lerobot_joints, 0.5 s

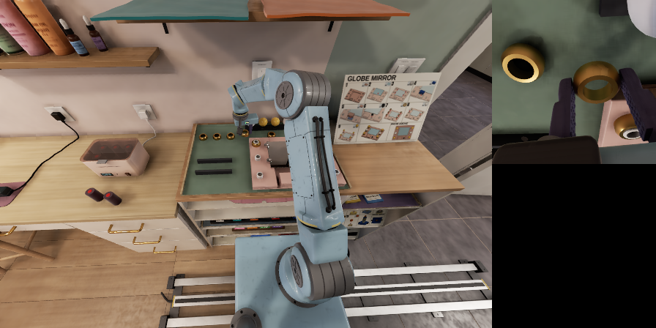R joints -5 44 21 81 -35 69 1, 627 179 48, 0 1 -100, 16 -99 -1, 40. Torso joints 436. Base. Camera 15 181 577, 62 -3 -79, -4 -100 0
{"j1.pos": -5.0, "j2.pos": 43.7, "j3.pos": 21.2, "j4.pos": 80.5, "j5.pos": -35.5, "j6.pos": 69.0, "j7.pos": 1.1, "grip.pos": 56, "t1.pos": 436.0, "forward.pos": 0.0, "left.pos": 0.0, "turn_left.pos": 0.0}

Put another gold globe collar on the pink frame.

{"j1.pos": 0.1, "j2.pos": 26.5, "j3.pos": 23.8, "j4.pos": 105.5, "j5.pos": -28.8, "j6.pos": 59.2, "j7.pos": 4.1, "grip.pos": 42, "t1.pos": 435.9, "forward.pos": 0.1, "left.pos": 0.0, "turn_left.pos": 0.0}
